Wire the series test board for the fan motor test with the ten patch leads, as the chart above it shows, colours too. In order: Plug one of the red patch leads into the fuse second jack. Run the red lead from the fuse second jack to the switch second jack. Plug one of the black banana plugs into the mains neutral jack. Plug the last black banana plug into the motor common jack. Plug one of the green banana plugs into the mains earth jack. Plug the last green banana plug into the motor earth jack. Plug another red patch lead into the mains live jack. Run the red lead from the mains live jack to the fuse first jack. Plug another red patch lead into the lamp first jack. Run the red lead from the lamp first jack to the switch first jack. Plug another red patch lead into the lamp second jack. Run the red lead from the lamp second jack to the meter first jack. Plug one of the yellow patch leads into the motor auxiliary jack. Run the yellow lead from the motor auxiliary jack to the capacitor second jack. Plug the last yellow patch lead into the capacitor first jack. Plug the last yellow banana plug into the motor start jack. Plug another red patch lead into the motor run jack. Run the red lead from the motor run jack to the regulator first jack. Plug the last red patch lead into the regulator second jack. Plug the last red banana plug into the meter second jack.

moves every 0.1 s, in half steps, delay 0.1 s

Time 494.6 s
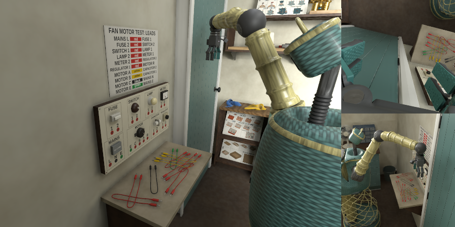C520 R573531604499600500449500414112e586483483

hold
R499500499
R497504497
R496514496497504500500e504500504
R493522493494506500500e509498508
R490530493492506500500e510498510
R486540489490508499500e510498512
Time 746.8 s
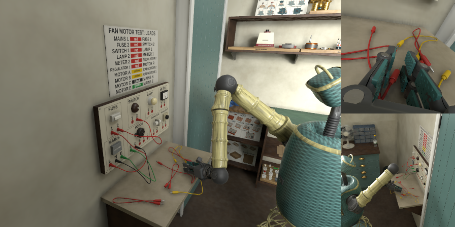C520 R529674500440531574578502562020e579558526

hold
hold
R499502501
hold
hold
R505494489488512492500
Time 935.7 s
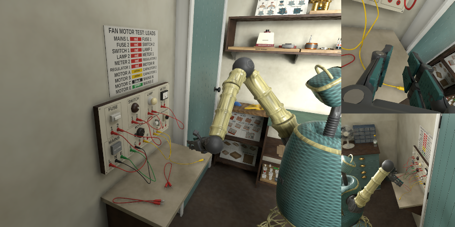C520 R538642509477546586593484534031e601536535

R535582524519588518503e424562423
R532598539524576509500e433560399
R530592544520556505500e452546397
R524568536511530502500e469534446
R514542526
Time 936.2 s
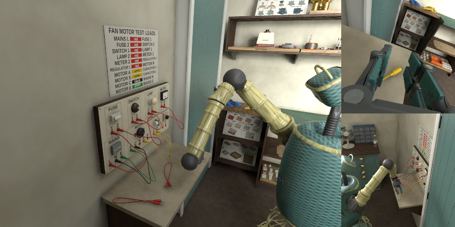C520 R547664517536533587592499462034e585549511

R506522514
R501504501
hold
hold
hold
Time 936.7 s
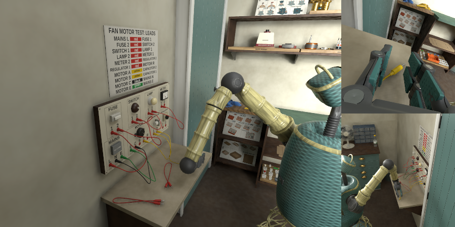C520 R549670520540532586591500458034e582552510

R509514514
R514526526
R511524521
R504512507
R501504499
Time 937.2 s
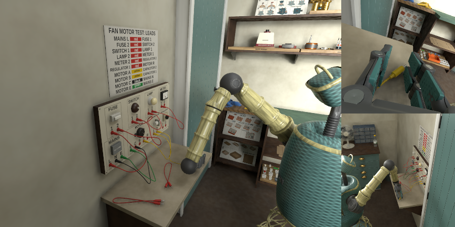C520 R551674524540532586591500458034e581554512

hold
R500504500499500501466
hold
hold
R497504500500500500500
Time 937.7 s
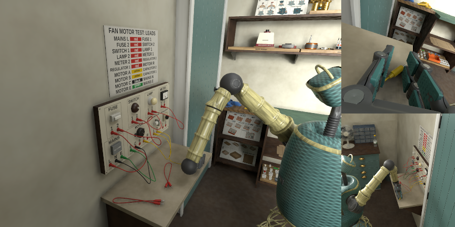C520 R551674524539533586591500458017e581554512

hold
hold
hold
hold
hold
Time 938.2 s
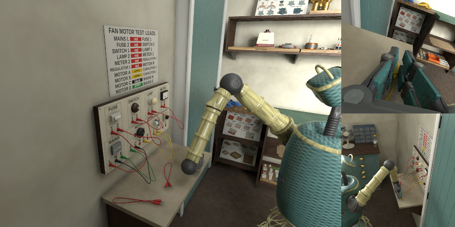C520 R551674524540532586591500458010e581554511

R493474490e513484504
R487442479499496501500e530466498
R479414461499478501500e548444482
R469406443497458503500e561432470
R458410431497434503500e574426468
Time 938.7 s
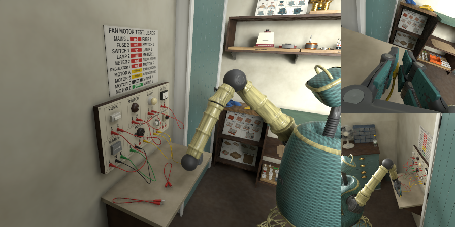C520 R548663519533533588594500465010e587547510

R450420425496414502500e581426478
R437430424496404502500e581432496
R423440425497402503500e570444516
R406452431500408506500e549462527
R395464439502418510500e526480533
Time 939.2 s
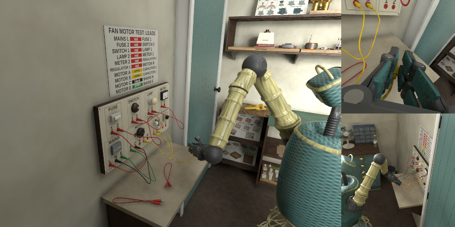C520 R532642500462537585592502540010e607529507

R383476453502428510500e504498539
R379484468503440511500e487510546
R377488491502454510500e473522546
R379494512502468507500e465530544
R381496530502482507500e459534541
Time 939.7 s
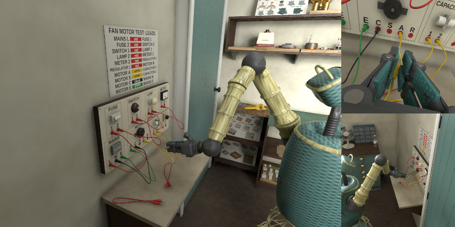C520 R501635489418529549553507584010e607529516

R388500543500490506500e457538534
R408500542e465532528
R436500533e475524521
R468502519e486514512
R489502509500500500500
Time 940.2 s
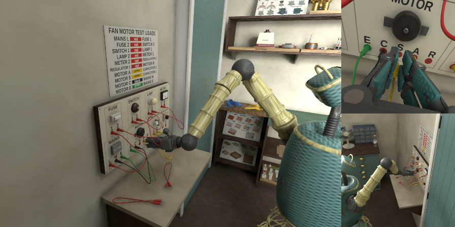C520 R475634498413526542545508589010e598537524

hold
hold
hold
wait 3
R500502500
hold
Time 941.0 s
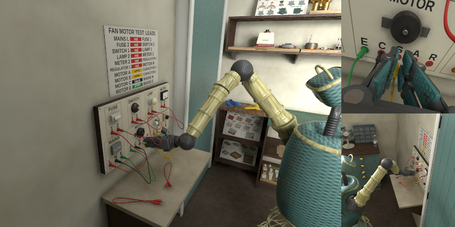C520 R473635499413526542545508589010e597538524

hold
hold
R493504504496502493500
R486510509494504486500
R485508508495504490500
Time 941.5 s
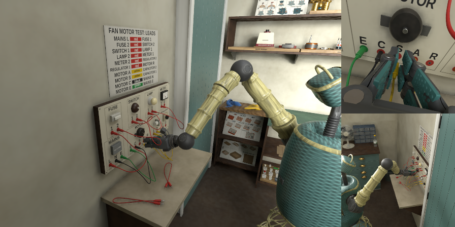C520 R472636500414530542546508588010e597538524

R490502505
R492498503
R489498506
R489500506
R490500505
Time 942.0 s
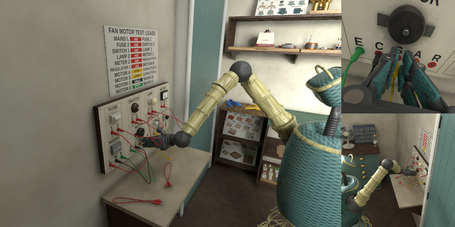C520 R469636502416533543548508587010e596539525

R493500504
Re497504509
hold
hold
R496500502507500513500
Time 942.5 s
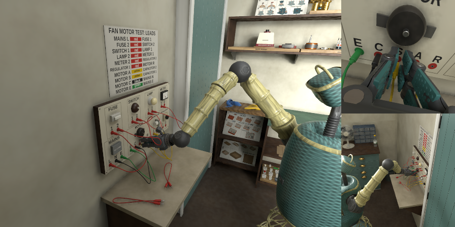C520 R468636502416533543548508588010e595540526

R494502503513502524500
R494500503516504529500
R496500502514502526500e474522467
R493500502508500518500
R490500505503500508500
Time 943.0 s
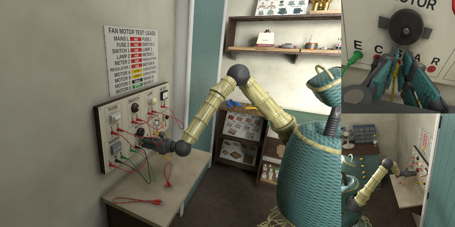C520 R468637502412512546547508588010e591543519

R483498509
R478498512
R474498514
R474502514
R476502511
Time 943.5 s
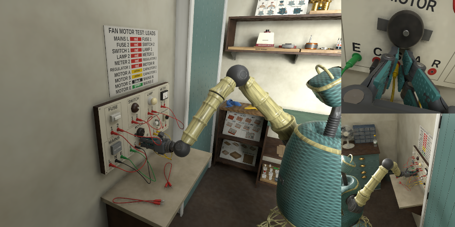C520 R466636503412511547547508588011e590544518

R476502511
hold
R480502509
R486502506
R490502505502500504513e493508504
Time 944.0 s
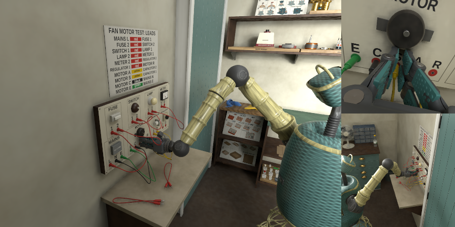C520 R466636503412511547548508588010e590544518

R492502503
hold
hold
hold
hold
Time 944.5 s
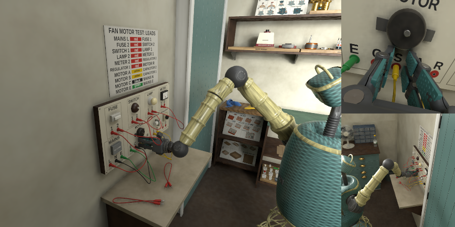C520 R465637504412509547548508588023e589545519

hold
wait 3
R501498499
hold
hold
R500498500
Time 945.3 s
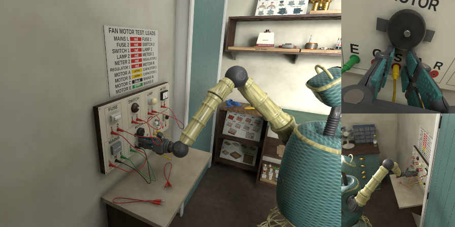C520 R465637503412509547547508588023e589545518

hold
hold
R521502489
R545502479
R568498465e524476487
R581494458e529470484
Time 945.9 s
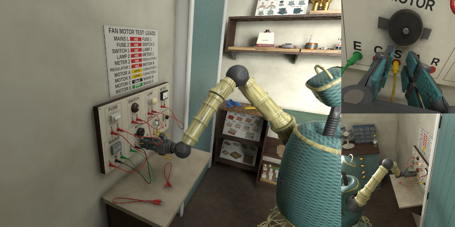C520 R468637502412509547547508588023e591543517

R593494453e535466475
R603494446e539464471
R606494446498506496500e540464469
R606496449494512489500e538468480
R605498450485524475500e529476508
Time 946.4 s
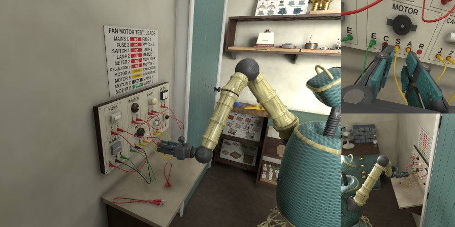C520 R495635488413511547548508587023e600534511

R600502452478538462500e520484519
R585504459468548456500e508496527
R568506465460554454500e491510536
R554508471453560459500e474522539
R546510475451568465500e463532539
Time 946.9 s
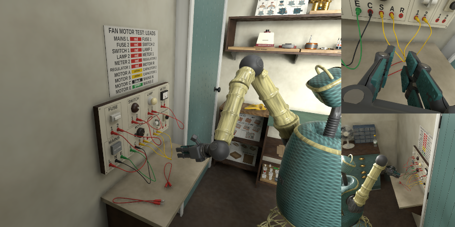C520 R519635477437544564573506568023e604531516

R537512475451574473500e460536537
R528514479453578483500e462536538
R522514482456580491500e470534541
R518514487459584497500e480528547
R512516487461584504500e490520548
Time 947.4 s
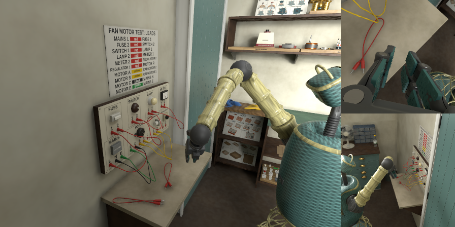C520 R530639470499584554600503498023e596539526

R505516489465586508500e500510550
R502516489471586514500e510502545
R498516487475588518500e518494539
R494516486479588519500e523484528
R488516486484590520497e529476513
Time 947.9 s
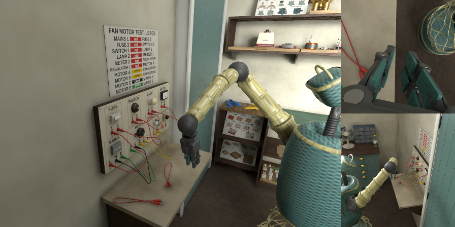C520 R532643466519597518568500427023e596541537

R483518486488590519500
R478520485492590520500
R471520484498592517500
R467520483499592513500e516474436
R460524484500592508500e509484426
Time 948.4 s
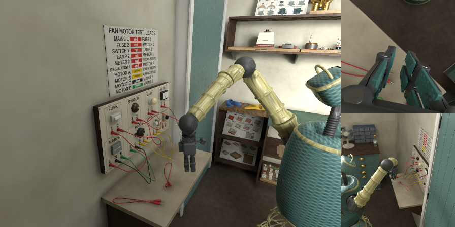C520 R527648463509600498499498400020e604533531

R456528486502592507500e503490412
R450538486503588506500e491500404
R442550489504584504500e477516404
R443556499503566503500
R455552504500538503500
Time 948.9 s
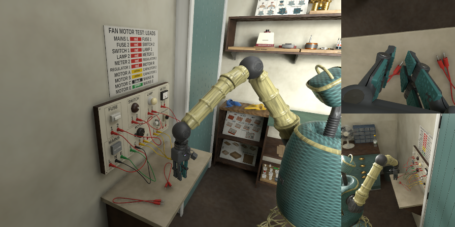C520 R514658459500600497419499442020e602533507

R475534506500516503500
hold
R500502500
hold
R500502500500500500496
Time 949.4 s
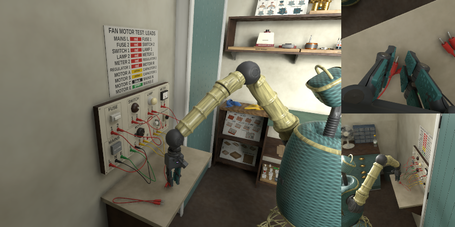C520 R507665459499600498410498457021e597537501

R501516490
R504538479
R504546481
R503538491
R501522499
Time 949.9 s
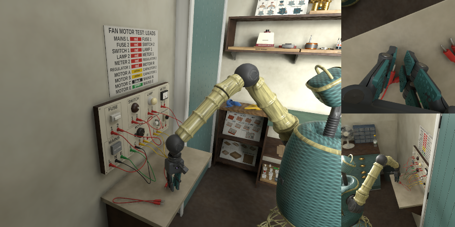C520 R508672456499600498410498457016e594540498

R500514500
R497508506
R492504514
R491500522
R489500523e492504523
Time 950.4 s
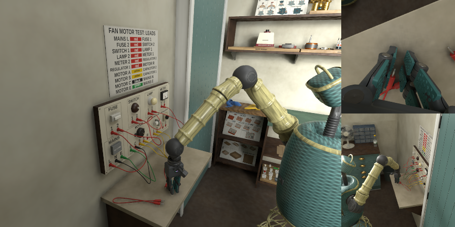C520 R507676458499600498410498457016e592542498

R492500514e493504519
Re497502506
hold
R501500499500498500483
hold
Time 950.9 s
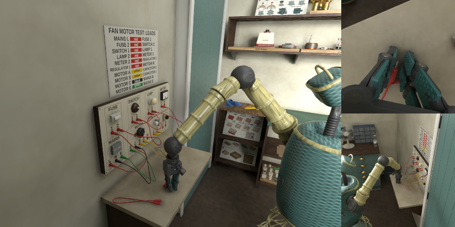C520 R505676461499600498410498457016e591543501

R501500501500500500500
R500500500
hold
hold
hold
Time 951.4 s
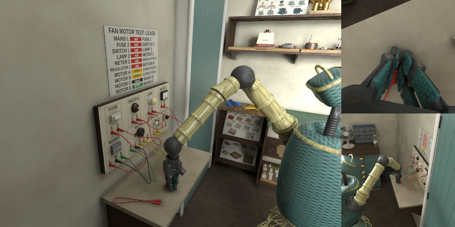C520 R505676461499600498410498457010e591543501

hold
hold
hold
hold
R513470495
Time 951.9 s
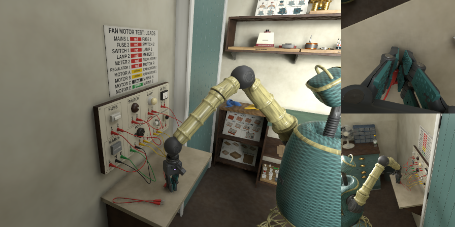C520 R505676461499600498410498457010e591543501

R525438491
R536408485500498500500
R539394482501492499500
R536384488503482494500e559452522
R532380492503474494500e551460534
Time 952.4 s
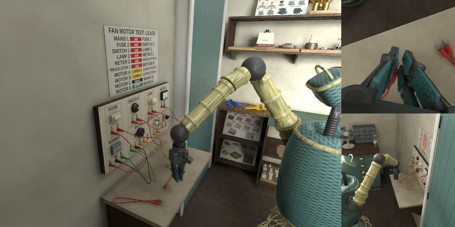C520 R512658458498600498411498454010e603532501

R525378494504466493500e542468534
R522378494507462493500e535474530
R520378497508458491500
R518376501508454491500
R516376501510454493500
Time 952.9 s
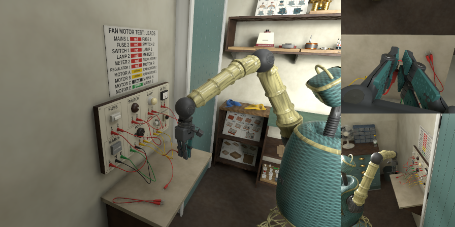C520 R520622456504600504433506426010e615523510

R514376500510456495500e523488513
R513376498510462495500e520490514
R511376500507466496500
R510376501506476497500
R507378501504486498500
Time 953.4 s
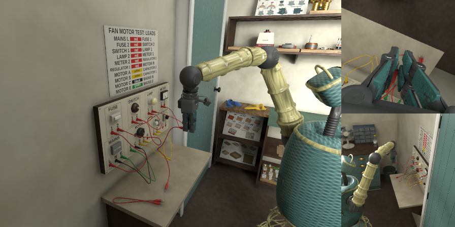C520 R524588456504599512464513407010e622519513

R501396501e507496493
R500420503501496499500e501500496
R505446513501494499500e506498503
R513464524503492500500e515494514
R522482540504490498500e524488530
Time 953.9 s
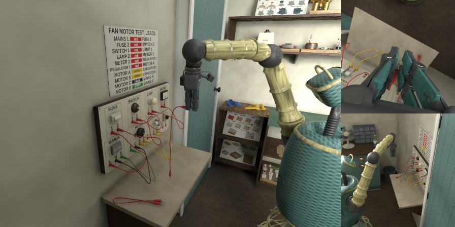C520 R525567458504599514470515406010e625518512

R527496553504486498500e530486544
R535502565506480500500e539486558
R542502578508474500500e549488568
R551500592508470500500e556490580
R554500606510468498500e564492593
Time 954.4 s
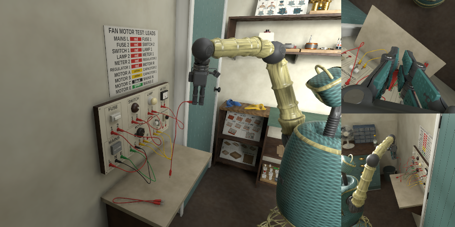C520 R535565476501598520489520403010e635514526

R559500621511464500500e573498607
R563500631513460501500e581506618
R563502634513458501500e584518623
R561502634513458501500e586530625
R553502624511460502500e579538618
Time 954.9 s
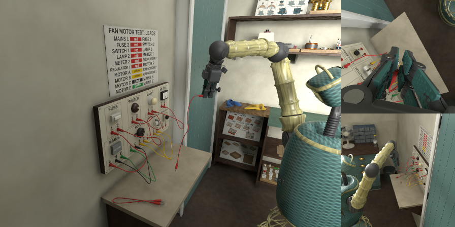C520 R552566510490595528524530408010e656515556

R547502610511464502500e562550618
R541500594510470504500e543560612
R532502583509474503500e530568605
R526500569506480503500e511572596
R520500555506484503500e497572588
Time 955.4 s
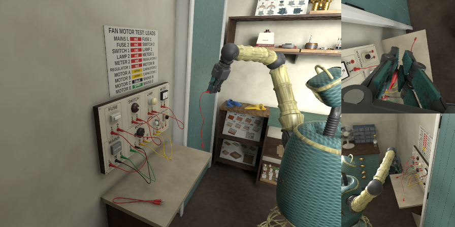C520 R563567537477592531549539422010e671530588

R515502542504488501500e493558565
R511500529503490500500e496542543
R506498514e498522520
hold
hold
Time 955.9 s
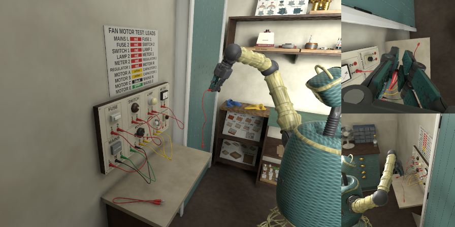C520 R567567546473591531556541428010e671544604

hold
hold
hold
hold
hold
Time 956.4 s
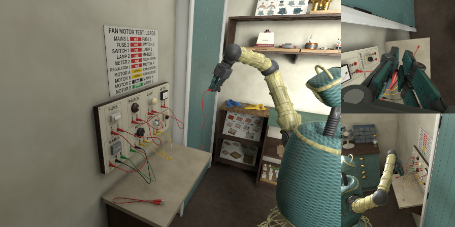C520 R567567546473591531556541428010e671544603

hold
hold
hold
hold
hold
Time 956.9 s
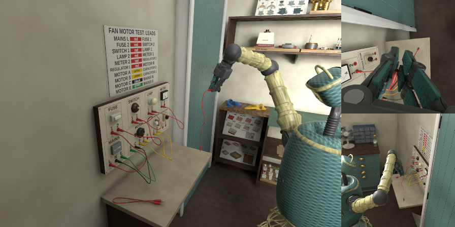C520 R567567546473591531556541428010e671544603

hold
hold
hold
hold
hold
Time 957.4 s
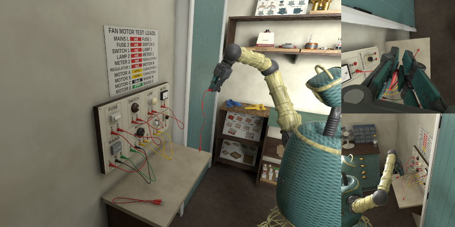C520 R567567546473591531556541428010e671544603

hold
hold
hold
hold
hold
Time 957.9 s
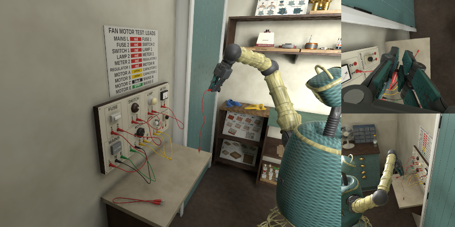C520 R567567546473591531556541428010e671544603

hold
hold
hold
hold
hold
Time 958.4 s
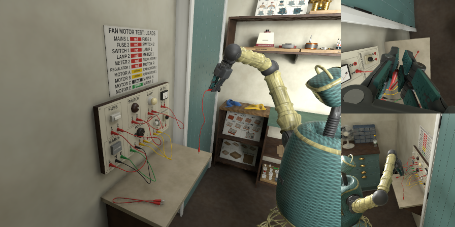C520 R567567546473591531556541428010e671544603

hold
hold
hold
hold
hold
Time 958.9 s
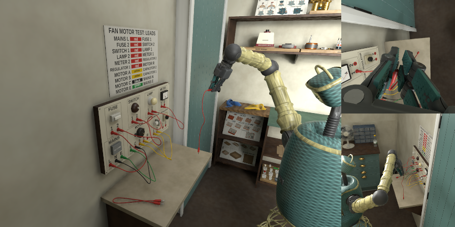C520 R567567546473591531556541428010e671544603

hold
hold
hold
hold
hold
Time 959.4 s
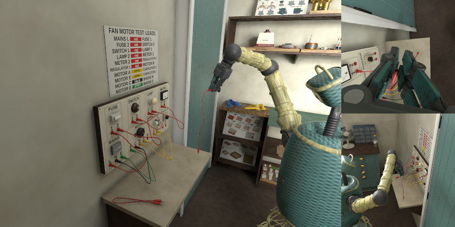C520 R567567546473591531556541428010e671544603

hold
hold
hold
hold
hold
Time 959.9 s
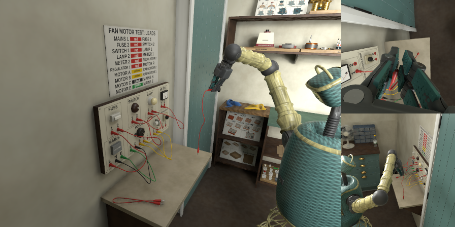C520 R567567546473591531556541428010e671544603

hold
hold
hold
R500532494500496500500e479526522
R497566489501492499500e467542535
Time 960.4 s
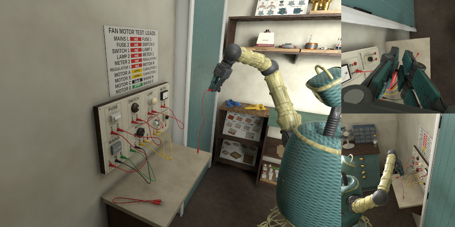C520 R567568546473591531556541428010e671544603

R485594478498486493500e463536525
R475602457494482489500e455522510
R464600439491478486500e441514499
R454594429488474483500e428510489
R450592425487472482500e419508481
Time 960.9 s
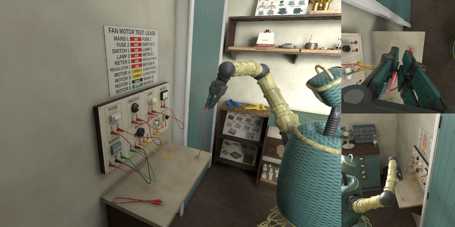C520 R560593535477594524570533436010e658551608

R447588422487470482500e412512477
R444586422488468483500
R441586428491464483500e411508463
R439586431492460485500
R437586433494456486500
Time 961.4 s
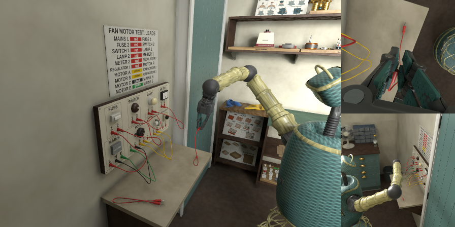C520 R545618515489599510590514459010e634553600

R433588437495452487500
R432590441497450489500e400548463
R431592451497452492500e406556466
R430596464498458493500e414558466
R433600486498470496500e430558475
